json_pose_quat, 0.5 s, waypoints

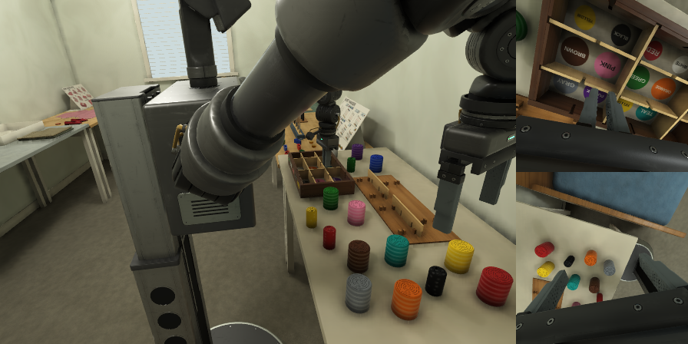R 419 -360 343, 0 0 -100, -90 -43 0, 110. L 470 411 96, 0 0 -100, -11 99 0, 14. Base. Camera 110 -680 571, 6 91 -41, 99 -10 -7
{"right": {"position": [0.419, -0.360, 0.343], "rotation": [0.002, 0.846, -0.533, 0.000], "gripper": 0.110}, "left": {"position": [0.470, 0.411, 0.096], "rotation": [0.000, -0.055, 0.999, 0.002], "gripper": 0.014}, "base": [0.000, 0.000, 0.000]}

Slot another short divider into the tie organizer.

{"left": {"position": [0.538, 0.292, 0.095], "rotation": [0.001, -0.337, 0.941, -0.001]}}
